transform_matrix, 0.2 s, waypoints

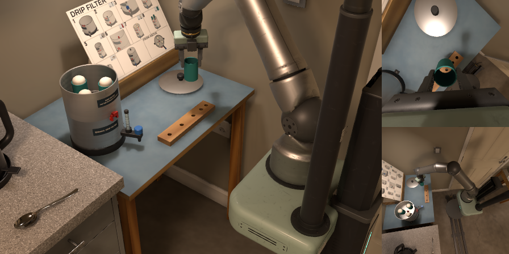R 571 -247 983, 6 -7 -100, -74 -67 0, 48. Base. Camera -284 891 1809, 48 -63 -61, -80 -60 -1
matrix: 0.670 -0.740 0.059 0.571 -0.737 -0.673 -0.070 -0.247 0.091 0.004 -0.996 0.983; gripper: 0.048
base: 0.000 0.000 0.000

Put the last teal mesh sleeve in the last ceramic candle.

matrix: 0.648 -0.760 0.053 0.591 -0.757 -0.650 -0.063 -0.195 0.082 0.000 -0.997 1.010; gripper: 0.038
